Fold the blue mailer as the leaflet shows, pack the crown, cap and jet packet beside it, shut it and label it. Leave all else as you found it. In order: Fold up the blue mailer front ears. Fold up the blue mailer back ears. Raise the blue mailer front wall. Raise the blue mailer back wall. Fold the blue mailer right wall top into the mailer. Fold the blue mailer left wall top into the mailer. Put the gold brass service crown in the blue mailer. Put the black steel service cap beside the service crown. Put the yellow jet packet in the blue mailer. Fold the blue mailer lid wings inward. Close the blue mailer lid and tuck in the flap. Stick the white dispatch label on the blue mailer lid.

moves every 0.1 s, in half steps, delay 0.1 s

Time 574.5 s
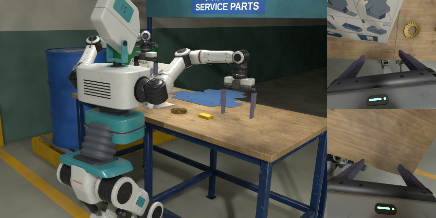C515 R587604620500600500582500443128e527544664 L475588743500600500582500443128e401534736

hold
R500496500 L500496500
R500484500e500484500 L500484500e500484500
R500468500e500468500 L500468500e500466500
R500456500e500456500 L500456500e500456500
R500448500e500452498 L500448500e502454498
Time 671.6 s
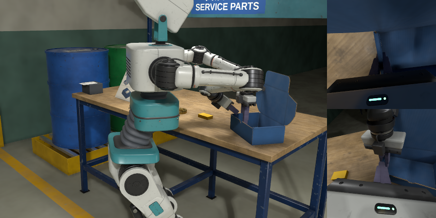C515 R594610653564557551547523415000e583550554 L605631656500600500523500403010e548544701

R494496500e500484502 L498500498
R494482494e502480494 L498492498
R488474461496500504500e504474466 L498472500e502498500
R480476421496500504500e505474436 L498452502e494474506
R477478401496502506500e502472420 L498440502e492458506
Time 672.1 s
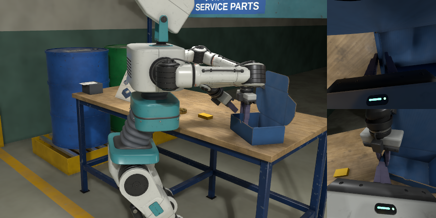C515 R591605644561562549547522414000e584545547 L605625656499600500523500403027e547542701

R483482397494502508500e495472412 L500434502
R495484396491504511500e489466404 L498426502
R503486398487504515500 L492420504500500500516
R507488402485506517500 L471436524
R509490409485506519500 L448460547500500500535
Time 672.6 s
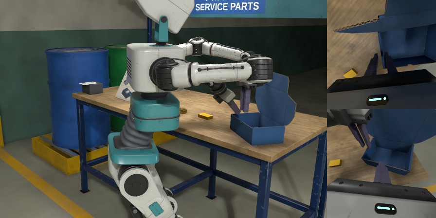C515 R589601617555572542542519411000e580536521 L602606658500600500523500403027e543532705

R508492423485506521500e468466430 L433482562
R509492433485506519500e471470447 L425496568500500502540
R509494437485506519500 L424502570500500502525
R509494437485506519500 L424504570500500502519
R509494443487506517500 L423504568e419506556
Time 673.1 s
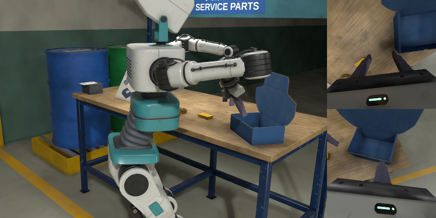C515 R591598598542586529534514407000e572530505 L583604676500600500523500403091e524531724

R507494450487506515500 L423508568500502502507e415506551
R506494456489504513500 L425512568
R504496462491504511500 L425514568500500502506
R504498464491504511500 L423516568502500502500
R504496466493504510500 L424516570502500502506
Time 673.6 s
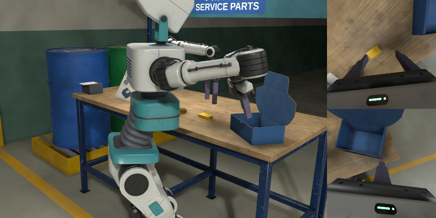C515 R593597586533593519529509405000e568529499 L562607695500600500522500402104e499536736

R504496466493504510500 L426514570
R504496466492502508500 L425514568500500502506
R504496466490502509500 L425516568
R504496468491504511500 L423516568500502500506
R504496468493504510500 L425516568
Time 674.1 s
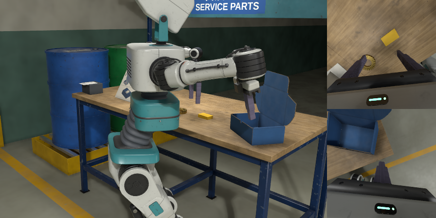C515 R594596577524596511526505403000e565529496 L541611714500600499521499402122e470545738

R504494466492504508500 L425516568502500502506
R504494466492502508500e492492492 L425514568e415536474
R504496468492502508500 L429514564e424536470
R501498480494502506500 L458510538
L485504513
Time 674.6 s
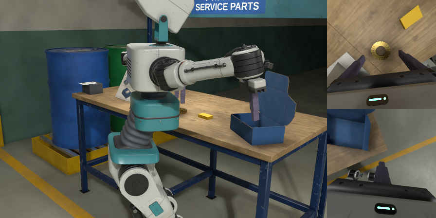C515 R595594569517598505523501403000e563528493 L523614730500600500521500402128e449554731

hold
hold
L502530498
L502560496500500500491
L502570498
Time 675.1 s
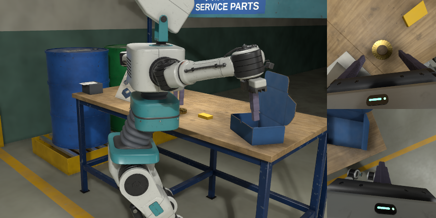C515 R595594569517599504523500403000e564528494 L524621729500600500521500402128e449553731

L500562498500500500487
L500544498
L500526500
hold
L500502500
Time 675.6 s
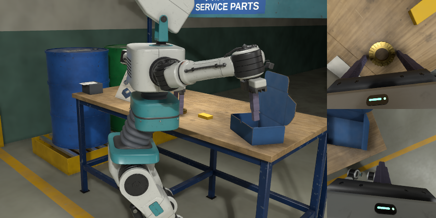C515 R595594569517599504523500403000e564528494 L524631729499600500521500402115e450552732

hold
L500500500500500500488
hold
hold
hold
L500500500500500500489
